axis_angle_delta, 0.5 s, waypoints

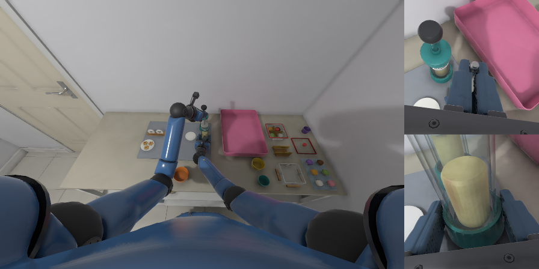R 657 -1 33, 93 -13 -35, -14 -99 1, 68. L 650 4 272, 57 -49 -65, -66 -76 0, 9. Base. Camera 103 2 834, 58 2 -81, 3 -100 0

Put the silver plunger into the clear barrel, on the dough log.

right position: 0.0 0.0 -0.1; rotation: 0.90 -0.32 -0.28 0.9; gripper: 5.8
left position: 0.2 -0.3 -3.2; rotation: -0.43 0.85 0.31 0.3; gripper: 0.0
base: -0.1 0.0 0.0
